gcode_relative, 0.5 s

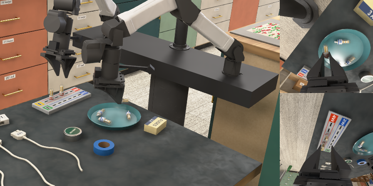R 522 -117 94, 27 7 -96, -23 97 0, 32. L 458 92 46, -2 -9 -100, 69 72 -8, 15. Camera 1528 945 697, -74 -53 -41, -61 79 8

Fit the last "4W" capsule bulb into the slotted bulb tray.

T1 G91 G1 X-6.8 Y62.2 Z34.0 A17.2 B-4.1 C-23.6 S32.1
T2 G91 G1 X8.3 Y-7.8 Z28.4 A-5.4 B16.1 C44.2 S10.8
